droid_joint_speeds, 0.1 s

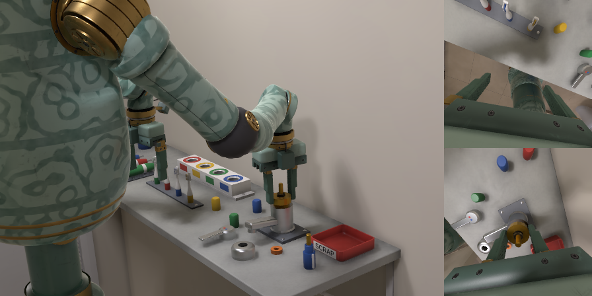R joints 40 7 -40 61 64 -108 -4, 499 -131 89, 0 1 -100, 93 -37 0, 43. L joints 38 37 -65 107 85 -111 96, 358 171 128, -1 0 -100, 0 -100 0, 110. Torso joints 533. Base. Camera -538 -1107 669, 63 71 -31, 73 -68 -7

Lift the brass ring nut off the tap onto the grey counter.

[0.12, 0.09, -0.29, -0.03, 0.17, 0.12, -1.91, 0.70, 0.00, 0.00, 0.00, -0.01, 0.00, 0.00, -0.01, 0.00, 0.000, 0.000, 0.000, 0.00]
